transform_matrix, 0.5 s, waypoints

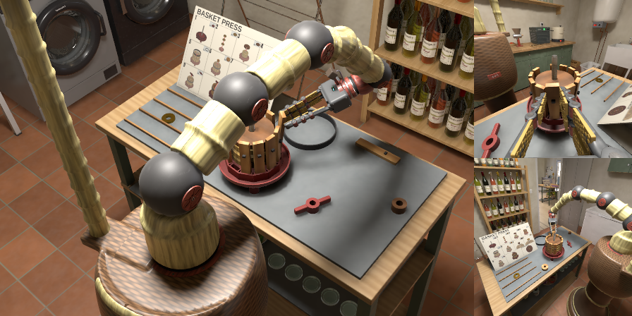R 604 16 202, -61 70 -38, 74 67 4, 29. Base. Camera -533 -540 1315, 59 39 -71, 49 -87 -7
matrix: -0.281 0.742 -0.609 0.604 0.261 0.669 0.695 0.016 0.924 0.037 -0.382 0.202; gripper: 0.029
base: 0.000 0.000 0.000

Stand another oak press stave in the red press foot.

matrix: -0.297 0.743 -0.600 0.600 0.327 0.670 0.667 0.026 0.897 0.002 -0.442 0.194; gripper: 0.020
base: 0.000 -0.001 0.000
